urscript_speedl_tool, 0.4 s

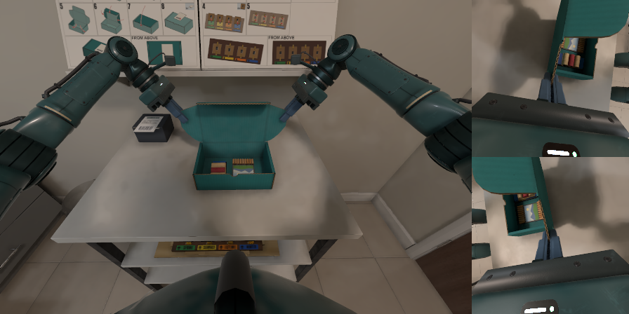R 149 267 484, -56 83 -1, -2 0 100, 2. L -160 268 480, 57 82 0, 0 0 -100, 2. Base. Head 0 42. Camera 436, 0 67 74, 100 0 0

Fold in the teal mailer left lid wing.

speedl(in_tool([0.006, -0.039, 0.008, -0.49, -0.01, 0.72]), a=5) # right
rq_move(254) # right
speedl(in_tool([0.008, 0.040, 0.003, 0.50, -0.01, -0.69]), a=5) # left
rq_move(254) # left
set_base([0.000, 0.000, 0.000])
set_head([0.00, 0.00])
